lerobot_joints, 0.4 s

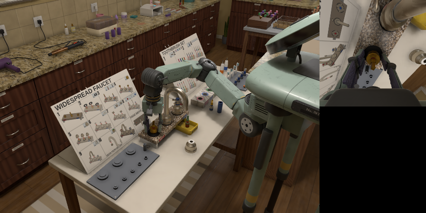R joints 13 106 -72 108 -69 101 -29, 541 307 940, 0 0 -100, -78 -63 0, 44. Torso joints 579. Base. Camera -210 918 1664, 64 -55 -54, -65 -76 0
{"j1.pos": 12.9, "j2.pos": 105.5, "j3.pos": -72.5, "j4.pos": 108.5, "j5.pos": -69.4, "j6.pos": 101.2, "j7.pos": -29.2, "grip.pos": 37, "t1.pos": 579.5, "forward.pos": 0.0, "left.pos": 0.0, "turn_left.pos": 0.0}

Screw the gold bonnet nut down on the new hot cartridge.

{"j1.pos": 12.8, "j2.pos": 105.4, "j3.pos": -72.2, "j4.pos": 108.5, "j5.pos": -69.5, "j6.pos": 101.3, "j7.pos": -78.7, "grip.pos": 37, "t1.pos": 579.0, "forward.pos": 0.0, "left.pos": 0.0, "turn_left.pos": 0.0}
